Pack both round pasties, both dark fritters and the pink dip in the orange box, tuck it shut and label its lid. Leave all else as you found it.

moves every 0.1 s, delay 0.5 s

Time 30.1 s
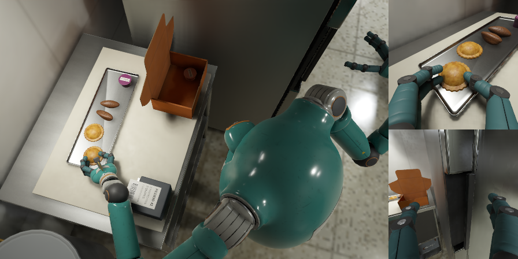C567 R645725416423507564564500577126t500425646i512574647m488574647e659777341 L409785340446550568583516554038t500528645i512473646m488473647e467760230

hold
L500500500
hold
L500499503500503501500t500508500i500492501m500492500
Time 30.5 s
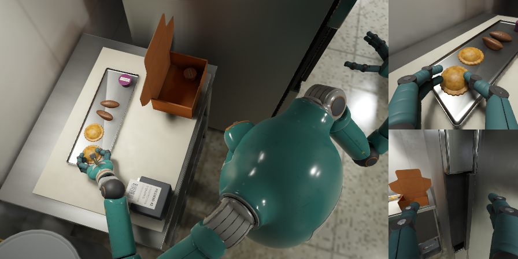C567 R645725416423507564564500577126t500425646i512574647m488574647e659777341 L407781341446550567583516554038t500528646i512473646m488473647e464757232

L501497508500508503500t500516500i500484501m500483500
L502496513499512504500t500522499i500478500m500477500
L503495516499514505500
L502495517499516506500
L502495516499517505500t500504500
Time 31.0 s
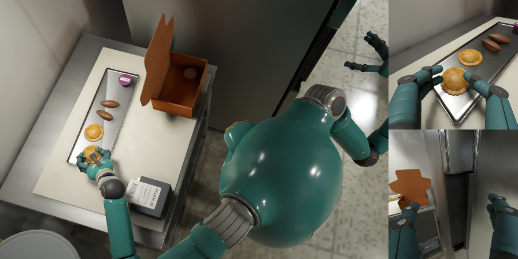C567 R645725416423507564564500577126t500425646i512574647m488574647e659777341 L408780341446551567583516554038t500528646i512473646m488473647e464756231

L502495513500516504500
L500496508501514502500
L499497505501512501500
L497498501502511501500e497495504
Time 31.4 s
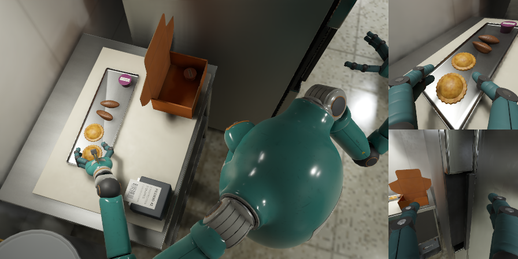C567 R645725416423507564564500577126t500425646i512574647m488574647e659777341 L409778347455548575589521540077t500548646i512454647m488453647e461751232

L497499499503511499500
L497499497504512498500
L496500493505514497500
L494500489506515495500e504528509
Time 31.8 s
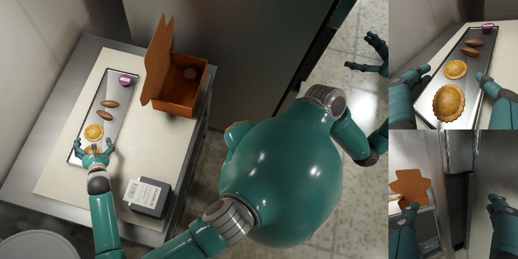C567 R645725416423507564564500577126t500425646i512574647m488574647e659777341 L410776353471546584595527518085t500552645i512450646m488450647e455740235

L493500486507515494500
L492501484507514494500
L492504484507514493500
L494508487507513493500
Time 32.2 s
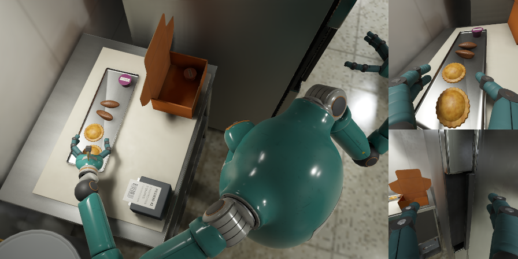C567 R645725416423507564564500577126t500425646i512574647m488574647e659777341 L409775352486543589597526503085t500552645i512450646m488449647e455743237

L497513495505509495500
L500516502502504498500
L501512503
hold
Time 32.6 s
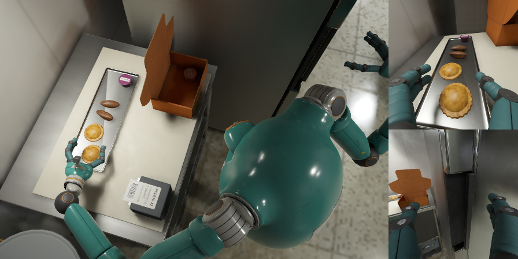C567 R645725416423507564564500577126t500425646i512574647m488574647e659777341 L406775346509534593597518484085t500552645i512450646m488449647e456754242

hold
hold
hold
hold
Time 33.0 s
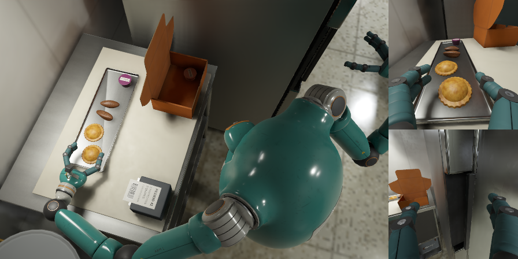C567 R645725416423507564564500577126t500425646i512574647m488574647e659777341 L405780344525526593595513472085t500552645i512450646m488449647e455759251

L499501500
hold
L500500500
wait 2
L500501500
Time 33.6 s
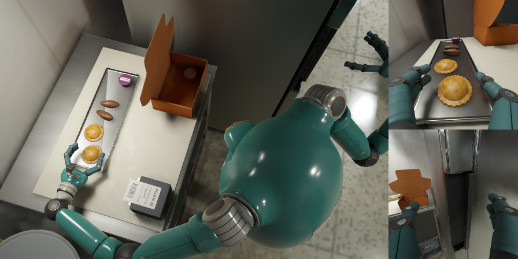C567 R645725416423507564564500577126t500425646i512574647m488574647e659777341 L405781344524526593595513472085t500552645i512450646m488449647e455759252

L500505500
L500510500
L501513500
L501513500
L500513501
L500512501499500499500
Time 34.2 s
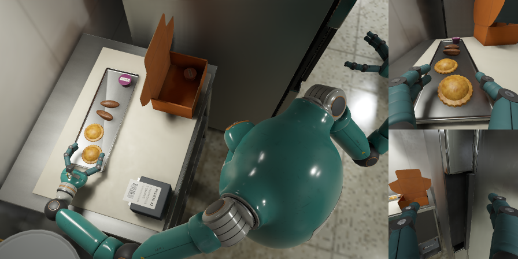C567 R645725416423507564564500577126t500425646i512574647m488574647e659777341 L405782344524526593595513472085t500552645i512450646m488449647e455759252

L500509500
L500510500
L500509500
hold
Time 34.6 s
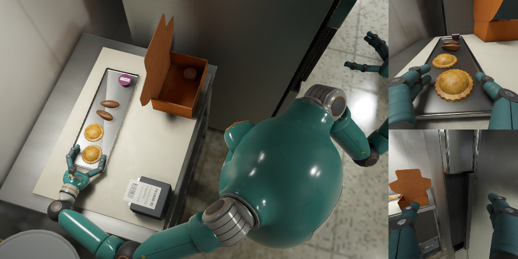C567 R645725416423507564564500577126t500425646i512574647m488574647e659777341 L405787344525526593595513472085t500552645i512450646m488449647e456761253

hold
L500508500t500489500i500509500m500508500
L500507500t500486500i500512500m500512500
Li500512500
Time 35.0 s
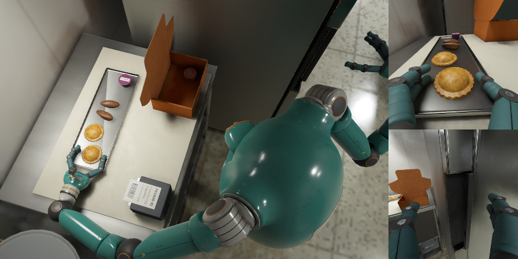C567 R645725416423507564564500577126t500425646i512574647m488574647e659777341 L405789344525525593595511471085t500552645i512450646m488449647e456762255

Li500505500m500512500
L501506499i500505500m500512500
Lt500501500i500501500m500501500
L501506499499500501500t500497500i500503500m500503500
L501507499t500493499i500505499m500506500
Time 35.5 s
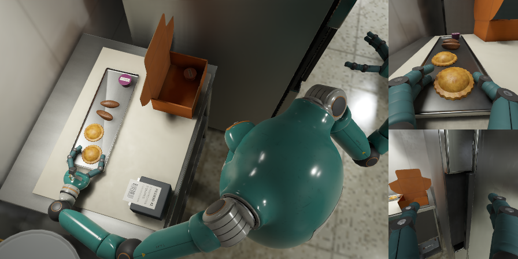C567 R645725416423507564564500577126t500425646i512574647m488574647e659777341 L405789344525525593595511472072t500544646i512458646m488451646e456762255

L501507499499500502500
Lt500492499i500506499m500509500
Li500504500m500510500
Li500503500
Lt500492499i500502500m500510499
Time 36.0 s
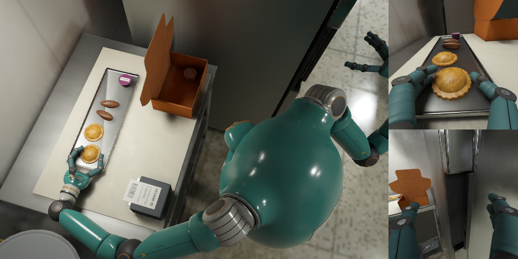C567 R645725416423507564564500577126t500425646i512574647m488574647e659777341 L405789344525525594595512472065t500540645i512463647m488453647e456762255

L499497500500500501500
L500491499
L503482500500500501500t500492499i500502500m500511500
L509473501499500501500
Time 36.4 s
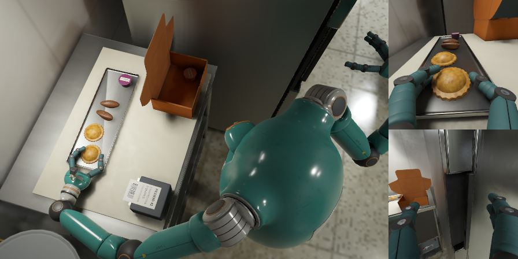C567 R645725416423507564564500577126t500425646i512574647m488574647e659777341 L406789344525525594595513471060t500538645i512469646m488453647e456763255

L520471504498500500500
L535477508497500499500
L546483510496500499500e508487469
L551484510495500499500
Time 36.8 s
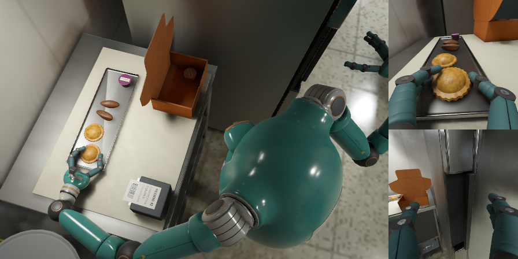C567 R645725416423507564564500577126t500425646i512574647m488574647e659777341 L406786344525526593595513471058t500538645i512471646m488454646e456762253

L552484510495501498500
L552484511496501498500
L551485512495501498500
L551485512495501498500
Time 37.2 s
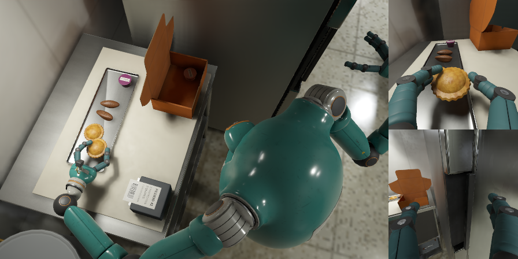C567 R645725416423507564564500577126t500425646i512574647m488574647e659777341 L417775347524529592595512471057t500537645i512472646m488454647e458758244

L550485515495501499500
L549487519495500499500
L547488524495500499500
L545490528495500500500
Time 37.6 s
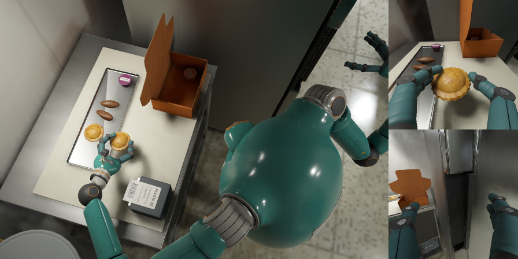C567 R645725416423507564564500577126t500425646i512574647m488574647e659777341 L440768351525536590595508470057t500537645i512472646m488454647e460750233

L542492533495499501500
L538494538495498501500
L530497544495497502500
L522500549495496503500
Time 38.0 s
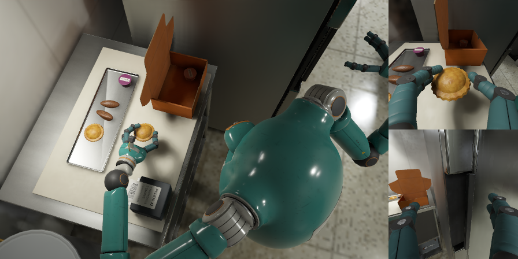C567 R645725416423507564564500577126t500425646i512574647m488574647e659777341 L462763358526543587595504470057t500537645i512472646m488454647e456737232

L516503551496495503500
L513504552497495503500
L512505553497496504500e505507565
L511506552496496504500
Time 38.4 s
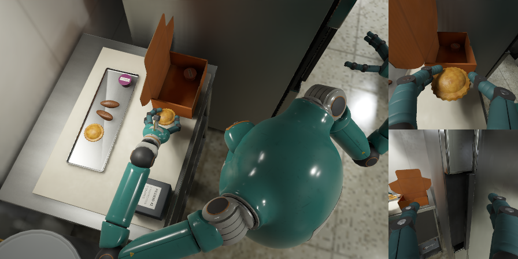C567 R645725416423507564564500577126t500425646i512574647m488574647e659777341 L479760374523549584596504471057t500537645i512472646m488454647e448734249

L509505545497496504500
L506505533498497503500
L503503520
L501501508
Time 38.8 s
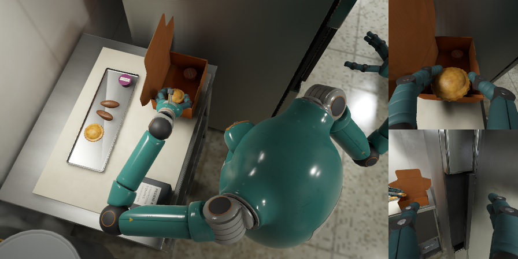C567 R645725416423507564564500577126t500425646i512574647m488574647e659777341 L487761396515555582597507477057t500537645i512472646m488454647e445744279

hold
hold
hold
L500508502
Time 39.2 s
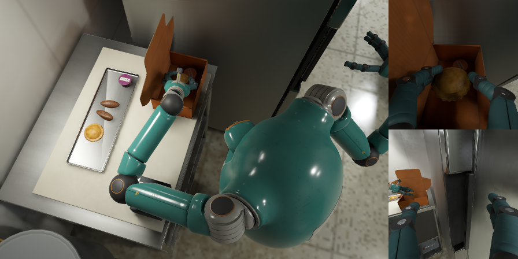C567 R645725416423507564564500577126t500425646i512574647m488574647e659777341 L490763414509559580598511481057t500537645i512472646m488454647e450745302

L500518504
L501530506e505514502
L501537508
L501535508
L501528506499499500500
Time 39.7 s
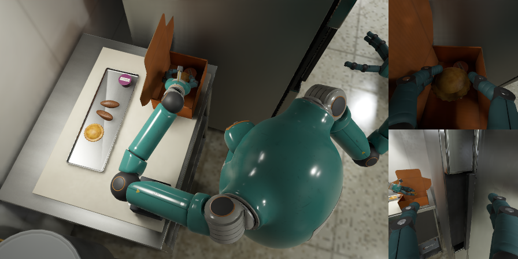C567 R645725416423507564564500577126t500425646i512574647m488574647e659777341 L490763415509559580598511482057t500537645i512472646m488454647e451745304

L500521503496499500500
L500516501494499501500
L500509500492499501500
L500506500490499501500t500495500m500508500
